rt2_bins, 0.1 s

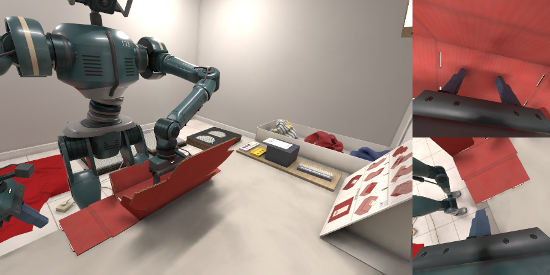R 358 -302 827, 8 49 -87, 99 -17 0, 0. L 433 23 815, 1 0 -100, 4 -100 0, 70. Base. Camera 889 -302 1223, -63 69 -37, 72 69 7

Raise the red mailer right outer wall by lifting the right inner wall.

0 128 131 116 119 130 128 255 128 128 128 128 128 128 93 128 128 128
